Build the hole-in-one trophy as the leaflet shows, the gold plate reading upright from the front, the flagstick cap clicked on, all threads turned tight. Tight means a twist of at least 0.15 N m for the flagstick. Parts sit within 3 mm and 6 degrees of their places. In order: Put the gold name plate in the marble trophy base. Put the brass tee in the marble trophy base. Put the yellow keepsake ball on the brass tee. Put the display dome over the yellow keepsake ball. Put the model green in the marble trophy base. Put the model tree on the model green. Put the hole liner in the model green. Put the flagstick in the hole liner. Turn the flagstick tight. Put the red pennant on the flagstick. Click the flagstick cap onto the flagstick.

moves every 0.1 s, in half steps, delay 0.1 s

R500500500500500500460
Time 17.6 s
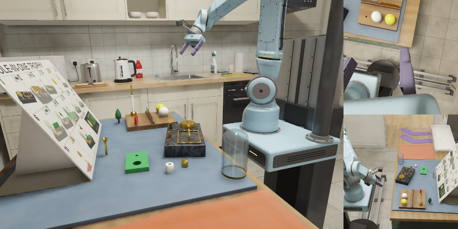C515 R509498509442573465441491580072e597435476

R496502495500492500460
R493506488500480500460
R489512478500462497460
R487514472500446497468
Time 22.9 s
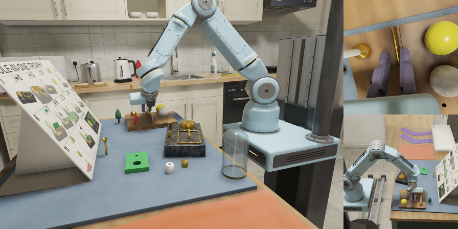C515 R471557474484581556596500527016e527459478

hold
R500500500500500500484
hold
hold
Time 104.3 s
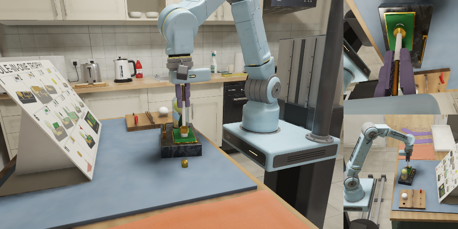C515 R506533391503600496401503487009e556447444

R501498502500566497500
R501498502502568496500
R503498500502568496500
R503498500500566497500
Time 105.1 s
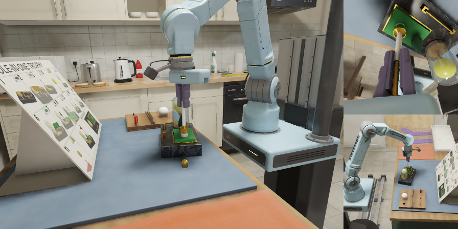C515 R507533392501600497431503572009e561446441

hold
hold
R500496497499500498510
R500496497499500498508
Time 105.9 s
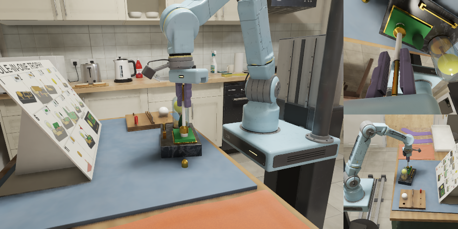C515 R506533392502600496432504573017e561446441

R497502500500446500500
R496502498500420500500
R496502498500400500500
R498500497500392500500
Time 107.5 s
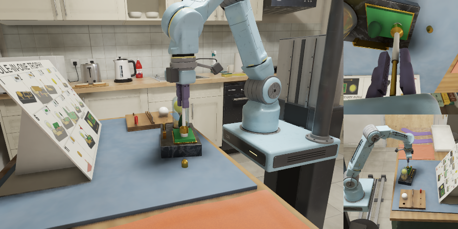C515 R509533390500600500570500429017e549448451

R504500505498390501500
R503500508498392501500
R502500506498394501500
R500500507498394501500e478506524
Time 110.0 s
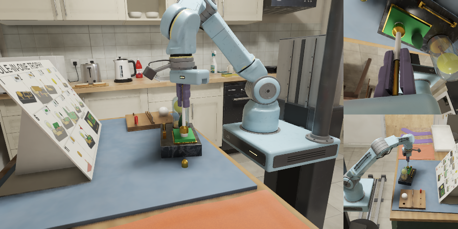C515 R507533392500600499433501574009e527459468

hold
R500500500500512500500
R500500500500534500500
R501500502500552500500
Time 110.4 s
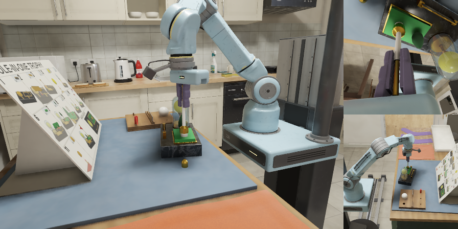C515 R507533392500600499442501581009e528458468

R501500502500562500500
R501500502502564499500
R501500502502568499500
R500500500500568500500
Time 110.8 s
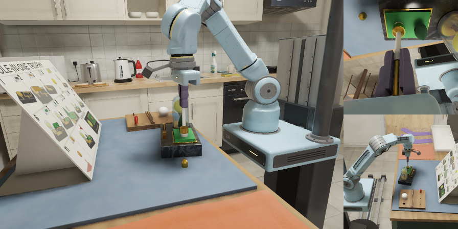C515 R507533392501600500493501600009e532456465

R500500500500568500500
R500500500500568500500
R500500500500568500500
R500500500500568500500
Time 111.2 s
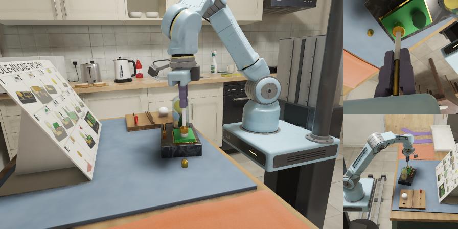C515 R508533392501600499537501593009e536453463

R500500500500568500500
R500500500502566499500
R500500500502568499500
R500500500502568499500
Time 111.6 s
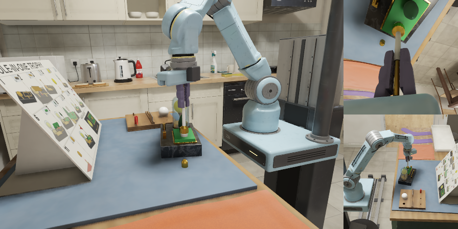C515 R508533392501600499578500563009e540451460

R500498500502566499500
R500498500502568499500
R500498500503568500500
R498498501503568500500
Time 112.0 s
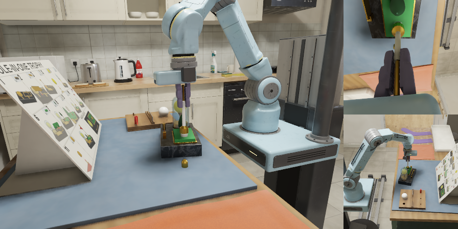C515 R509533391501600499599499511009e543450458

R498498501502566499500
R500498500499568498500
R500496500499568498500
R500496500499566498500
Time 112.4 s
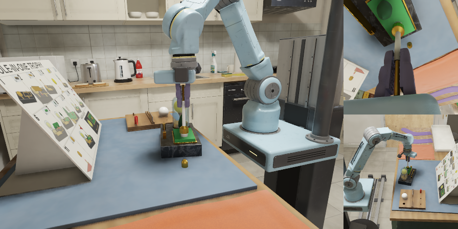C515 R508533390501600497594499467009e547448455

R500496500500566497500
R500496500500566497500
R500496500500566497500
R500496500500566497500
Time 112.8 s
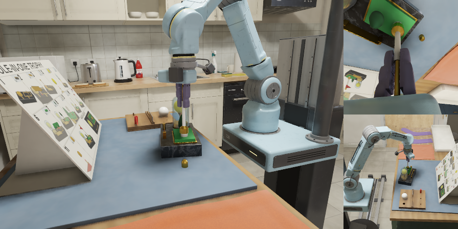C515 R508533390500600497567498426009e549448453

R500496500500566497500
R500496500500564497500
R499496498500564497500
R499494498500566497500
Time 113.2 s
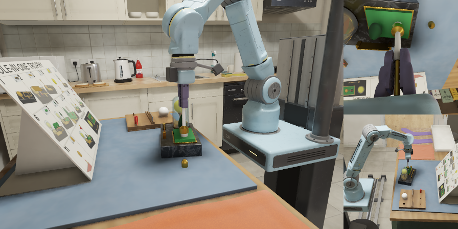C515 R508533390499600498524498403009e551447450

R500494500500568497500
R500494500500566497500
R502496499500566497500
R502496499500566497500
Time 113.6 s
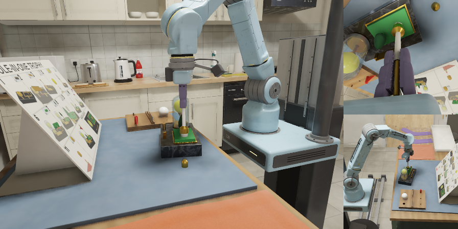C515 R507533390500600499474499403009e553447448

R502496499500566497500
R502496499500566497500
R502496499500566497500
R502496499500568497500
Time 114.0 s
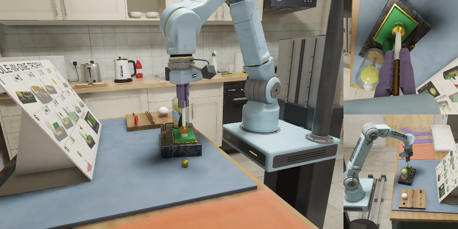C515 R507533390501600499431500428009e555447446

R502496499500568497500
R502496499500568497500
R502496499499568496500
R502496499499566496500
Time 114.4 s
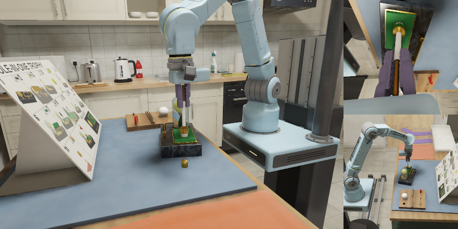C515 R506533391502600499404502471009e557447444

R502496499499566496500
R503496498500566497500
R503496498499566498500
R502496499498566497500
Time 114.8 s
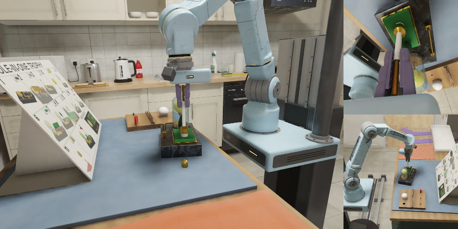C515 R506533391502600498402502522009e559447442

R502498499498566497500
R502498499498564497500
R503498498498560497500
R500498497498552497500
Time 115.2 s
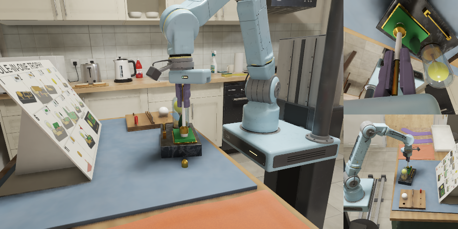C515 R507533392502600497427503568009e561447441

R500498497498530497500
hold
hold
R500500500500500500500
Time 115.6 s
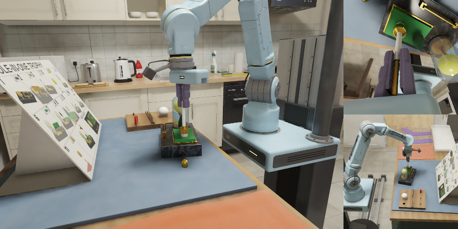C515 R507533392502600496433504574009e562446440

hold
hold
hold
R500500500499500498510
R500500500499500498508
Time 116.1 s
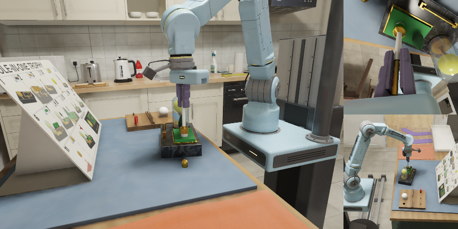C515 R507533392501600497434503575012e562446440

hold
hold
R500500500500498500500
R499500498499480498500
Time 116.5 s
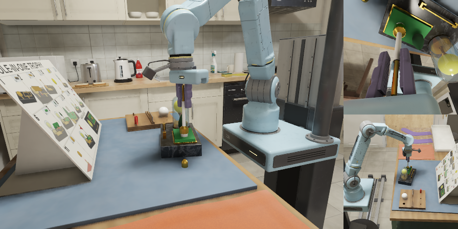C515 R507533392502600497433504574017e562446440

R497498500499456498500
R496498498500430500500
R496500495498406501500
R498502494498396501500
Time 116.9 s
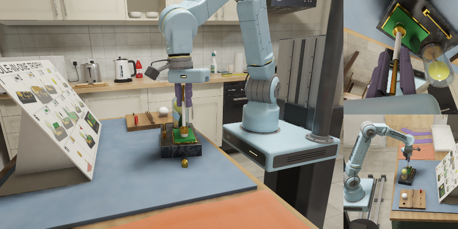C515 R506533391503600497409504542017e559447442

R498500494501392502500
R501500494501390502500
R501500494498390501500
R504500495498388501500
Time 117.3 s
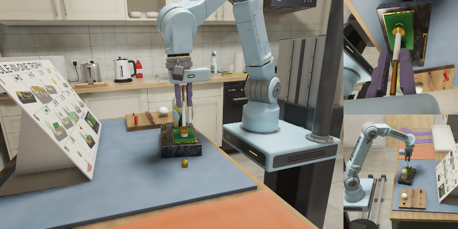C515 R506533390503600499407503462017e556448443

R504500495500390503500
R505500496500388503500
R506500498500388500500
R506500498500390500500
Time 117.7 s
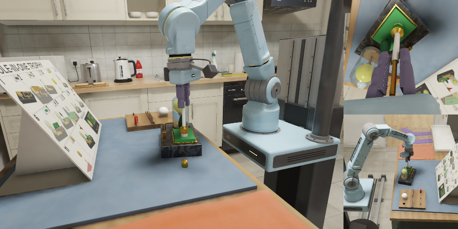C515 R507533389502600500467501406017e553448446

R507500500498390501500
R507500502498390501500
R507500502498388501500e485500524
R504500502498392501500
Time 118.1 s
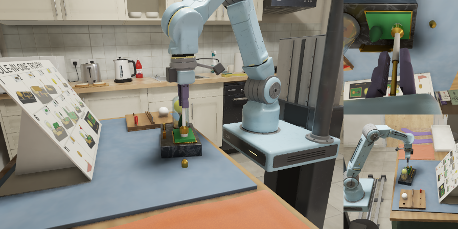C515 R509533389501600500556500417017e551448450

R504500505498392501500
R505500506498394501500
R503500508498394501500
R502500506500394500500
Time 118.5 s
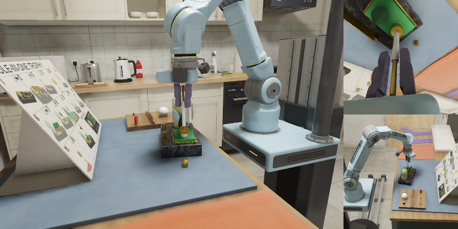C515 R509533391500600499599500484017e548448454

R499500506500396500500
R498500507498394501500
R498500507498396501500
R496500505500394500500
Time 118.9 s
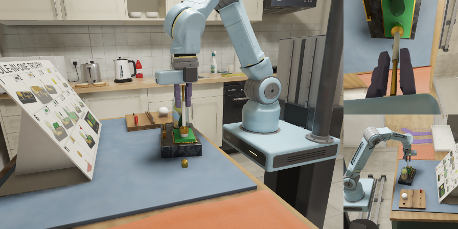C515 R509533392500600499586501550017e544449458

R495502504500394500500e468514524
R495500504500392500500
R494500502500394500500
R493500500500394500500
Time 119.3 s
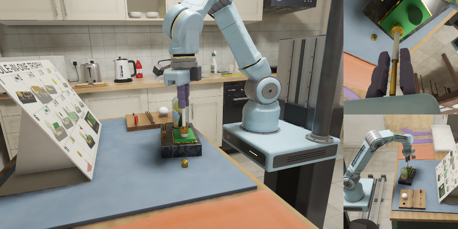C515 R508533393500600499524501597017e538452463

R493502500500396500500
R493500498500398500500e455530524
R496500495500414500500
R498500497500440500500
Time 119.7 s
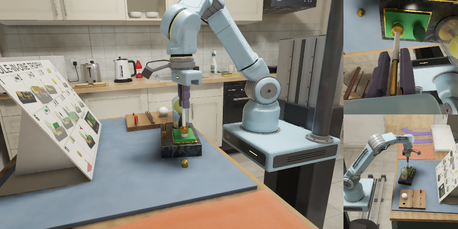C515 R506533392501600499444501583017e530457467

R502500496500468500500
hold
hold
hold
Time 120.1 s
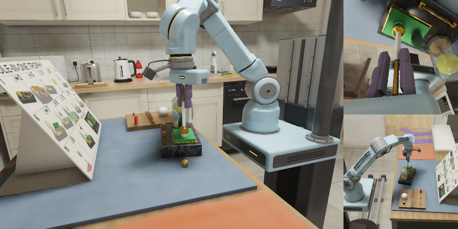C515 R507533392501600499433501574017e529458467

R502500499500500500483
hold
hold
hold
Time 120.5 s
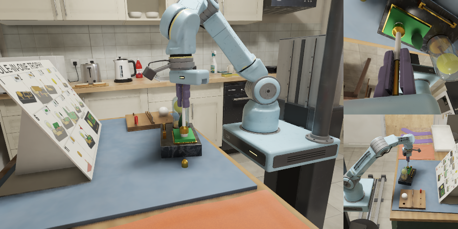C515 R507533392501600499433501574009e529458467

R500500500
hold
R500500500500504500500
R501500502500522500500
R501500502500544500500
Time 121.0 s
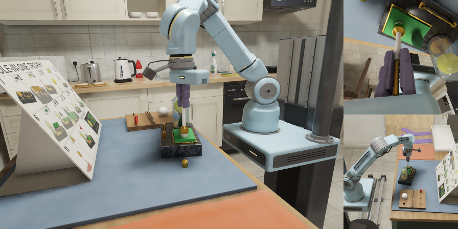C515 R507533392500600499438501578009e529458467

R501500502500558500500
R503500500500564500500
R503500500500566500500
R503500500500566500500
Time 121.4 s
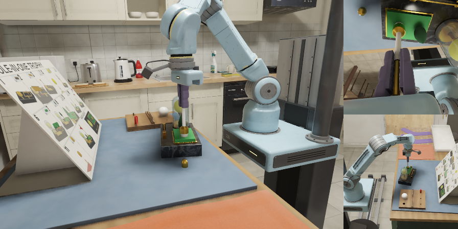C515 R507533392500600499473501596009e533455465

R503500500500566500500
R503500500500568500500
R502500499500566497500
R502498499500566497500
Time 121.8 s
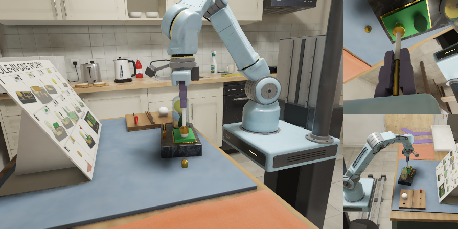C515 R508533392501600499529501596009e537453462

R502498499500568500500
R502498499501566502500
R502498499500566500500
R500498500502566499500
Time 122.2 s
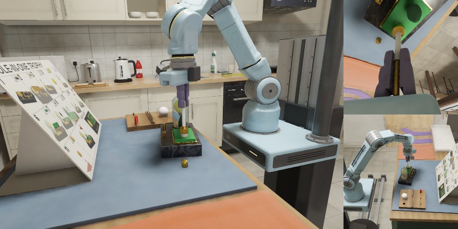C515 R508533392501600499567500574009e541451460

R500498500502566499500
R499498498502568499500
R499498498502568499500
R499496498502566499500
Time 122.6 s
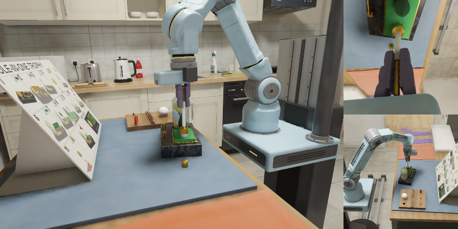C515 R508533391501600499596499527009e544449457

R499496498502566499500
R499496498502566499500
R499496498502566499500
R499496498503566498500
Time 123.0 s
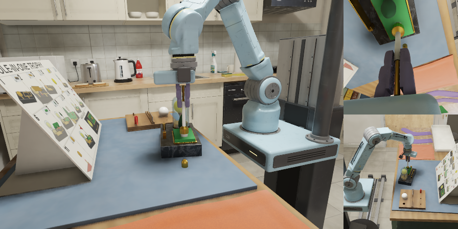C515 R508533391501600498599498483009e547448455

R497496500502566496500
R499496498500566497500
R499496498500564497500
R497496500500564497500
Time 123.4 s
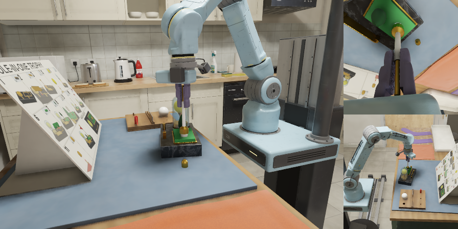C515 R508533390502600498578498438009e549448452

R497496500500564497500
R499496498503564498500
R500496500503566498500
R498496501500564497500
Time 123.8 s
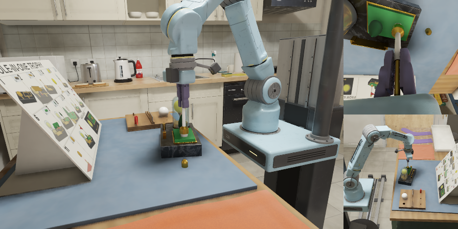C515 R508533390502600499540498408009e551448450

R498496501500564497500
R500496500500564497500
R500496500503564498500
R500496500503564498500
